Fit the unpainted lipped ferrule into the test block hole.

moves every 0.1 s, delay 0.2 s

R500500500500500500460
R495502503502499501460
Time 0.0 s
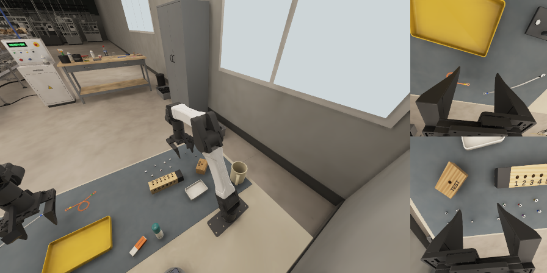C538 R473639385501600497420499440075 L356641296501600499421501439075

R487505507504496502460
R477511513505495502477
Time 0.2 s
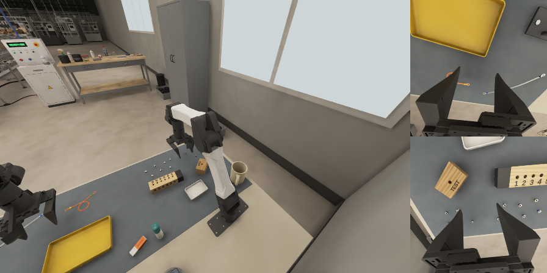C538 R473639385501600498420499439061 L356641296501600499421501439075

R466517517505495502500
R459522520505496503500
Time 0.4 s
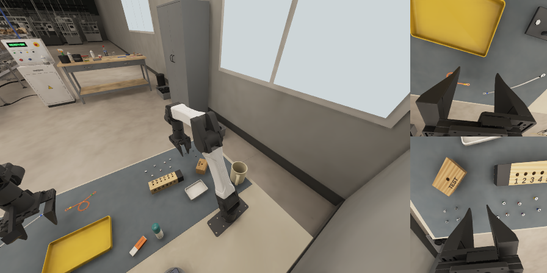C538 R471640386499600500422499438026 L356641296501600499421501439075

R457523521505496503500
R459524521506495503500
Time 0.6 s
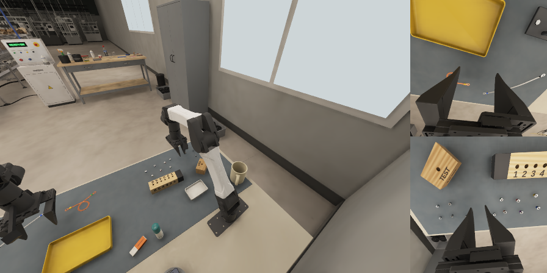C538 R464643390497600503423500436026 L356641296501600499421501439075

R461527521506494503500
R469530516505494502500
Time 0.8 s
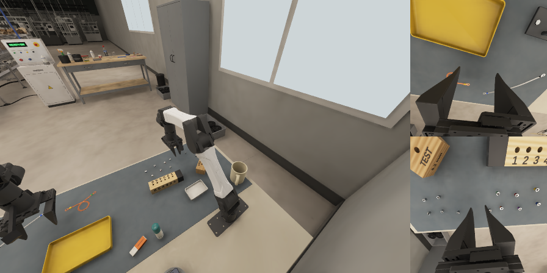C538 R457647393495600506425500434026 L356641296501600499421501439075

R479531510503495500500
R486525506503496500500
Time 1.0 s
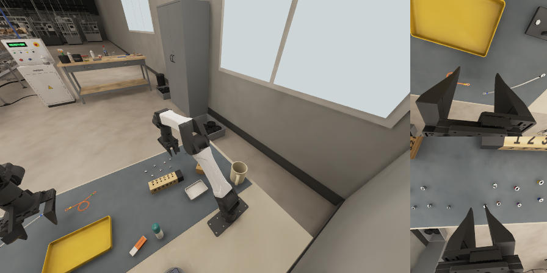C538 R450651397492599510427501431026 L356641296501600499421501439075

R487516506503497501500
R491510504
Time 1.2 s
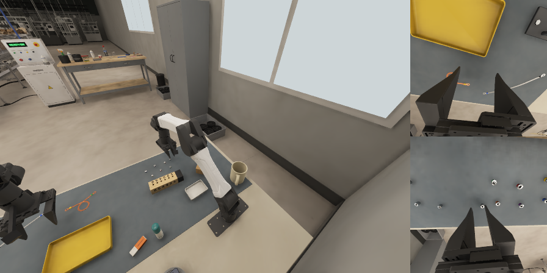C538 R447657398492599511429502430026 L356641296501600499421501439075

R496508502
hold
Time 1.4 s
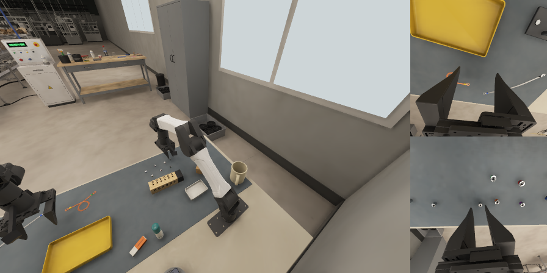C538 R445658399489599513430502429026 L356641296501600499421501439075

hold
hold
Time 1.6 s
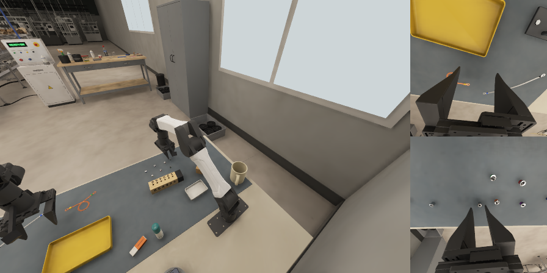C538 R444659400490599513430502429026 L356641296501600499421501439075

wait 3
R499505500500499500500
R498507499499500501500
R498510498499500501500
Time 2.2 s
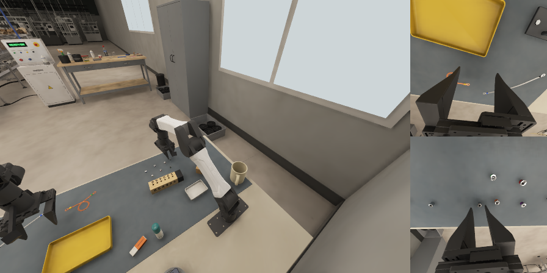C538 R444659400490599513430502429026 L356641296501600499421501439075

R498511497499499501500
R499510497
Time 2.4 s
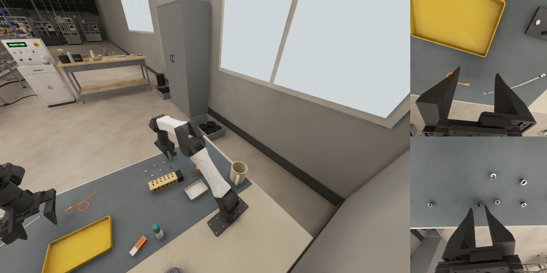C538 R444659400489598513430501429026 L356641296501600499421501439075

hold
R499503499
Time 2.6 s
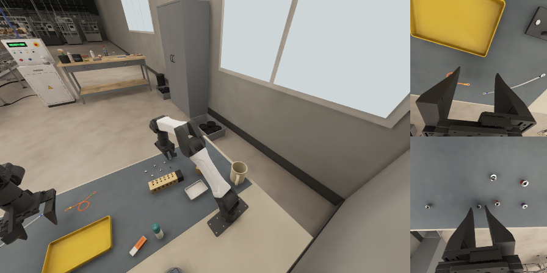C538 R443661400488599513430501429026 L356641296501600499421501439075

hold
hold
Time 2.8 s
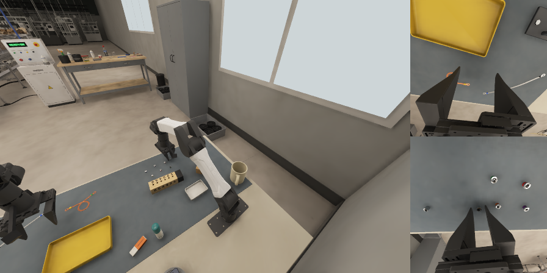C538 R444662400489599512430501429026 L356641296501600499421501439075

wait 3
R499500499500500501481
hold
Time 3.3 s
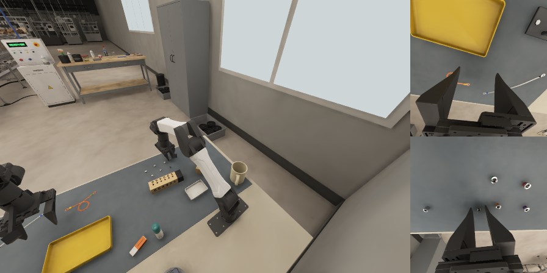C538 R444663400488599512430501429026 L356641296501600499421501439075

hold
hold
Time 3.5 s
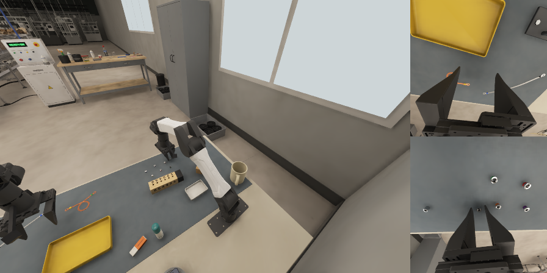C538 R444663400488599512430501429015 L356641296501600499421501439075

hold
R499500499500500501497
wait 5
R501486501499503502500
R504472503499507504500
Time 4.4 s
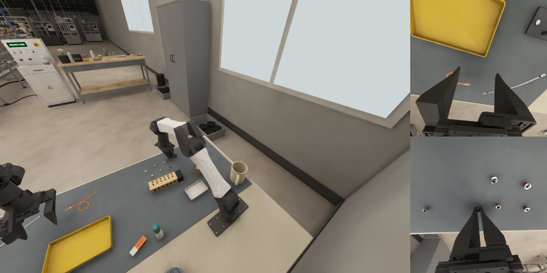C538 R444663400488599512430501429008 L356641296501600499421501439075

R507456501499509505500
R514446499500509506500
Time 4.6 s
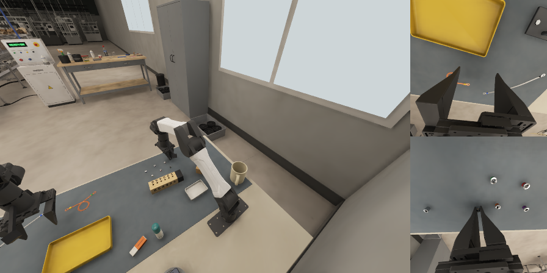C538 R444661399489599511428500430008 L356641296501600499421501439075

R529451493500508506500
R542465488500507505500
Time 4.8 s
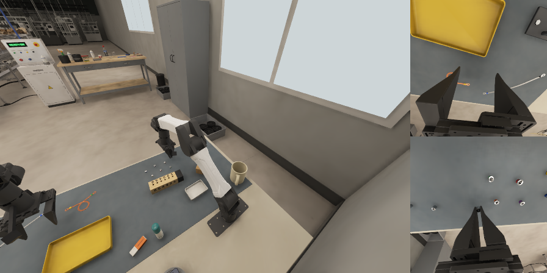C538 R446655399488599510425497434008 L356641296501600499421501439075

R553481482499508504500
R554492480499507504500
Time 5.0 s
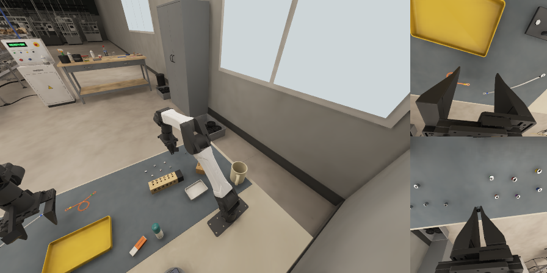C538 R452647398485598511422495438008 L356641296501600499421501439075

R554498480499507504500
R555500481498507504500
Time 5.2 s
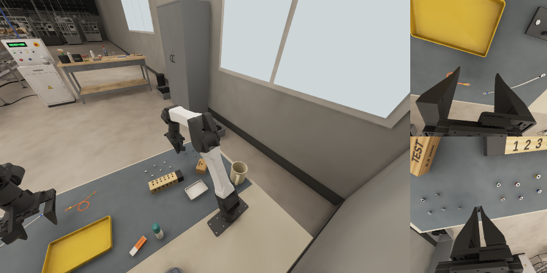C538 R462644395484598511419494442008 L356641296501600499421501439075

R552501482498507504500
R546503484499507504500
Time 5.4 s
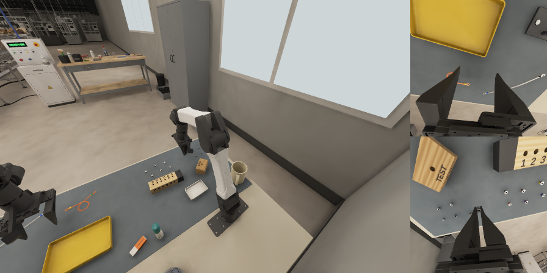C538 R473644391483598510416492446008 L356641296501600499421501439075

R537507486499506504500
R529510489500505504500
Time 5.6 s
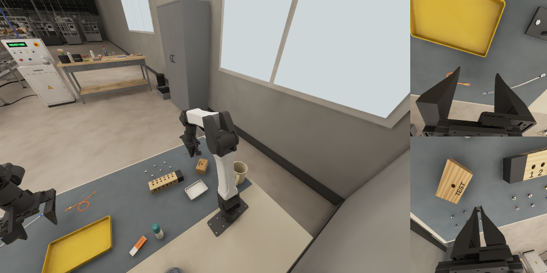C538 R483645388483598509414489450008 L356641296501600499421501439075

R519511493500503503500
R511509496
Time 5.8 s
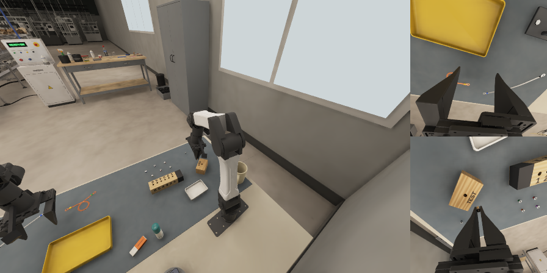C538 R490646385481598509412487454008 L356641296501600499421501439075

hold
R502501500
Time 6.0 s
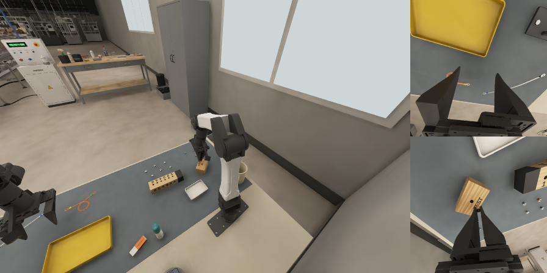C538 R493649384481598509411486456008 L356641296501600499421501439075

hold
hold
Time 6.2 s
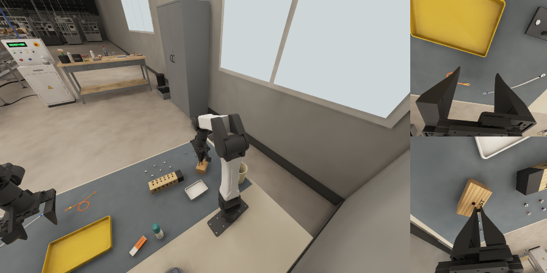C538 R494650384481598509411486456008 L356641296501600499421501439075

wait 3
R503500499
R505501499
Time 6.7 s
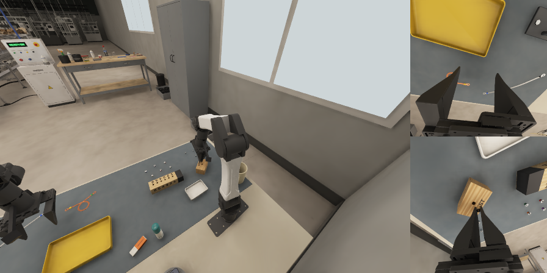C538 R494650384481598509411486456008 L356641296501600499421501439075

R506501499
R504500500
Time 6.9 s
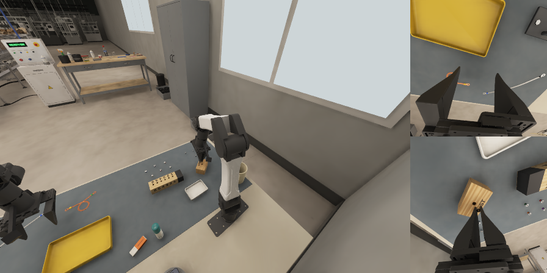C538 R494650384481598509411486456008 L356641296501600499421501439075

hold
hold
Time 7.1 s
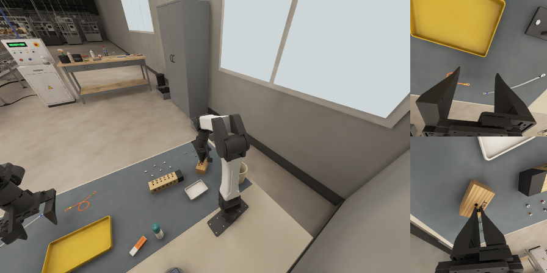C538 R495651384481598509411486456008 L356641296501600499421501439075

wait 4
R501501500501500500500
R501504500
R502504500501500499500
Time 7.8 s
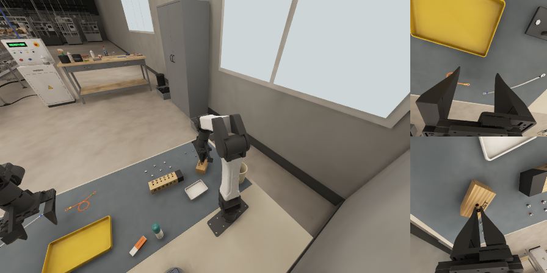C538 R496651384481598509411486456008 L356641296501600499421501439075

R502504500
hold
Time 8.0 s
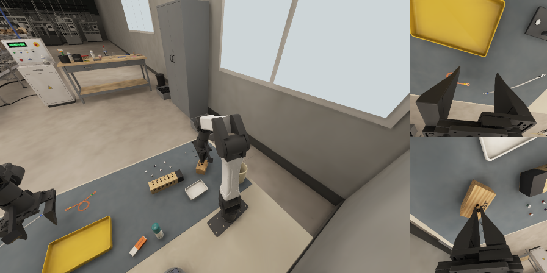C538 R496651384481598509411487456008 L356641296501600499421501439075

hold
R501501500
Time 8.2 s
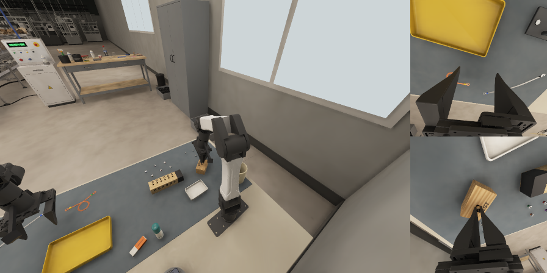C538 R496652384481598509411487456008 L356641296501600499421501439075

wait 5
R500502500500500500500
R499503499500500501500
R499504499
R498505499
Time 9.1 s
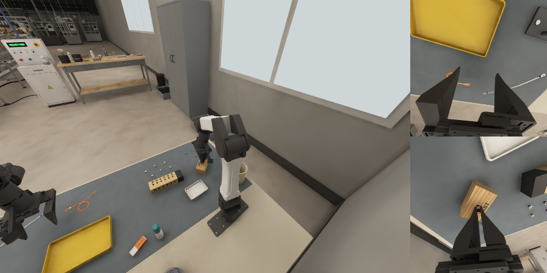C538 R496652384481598509411487456008 L356641296501600499421501439075

hold
R500504499
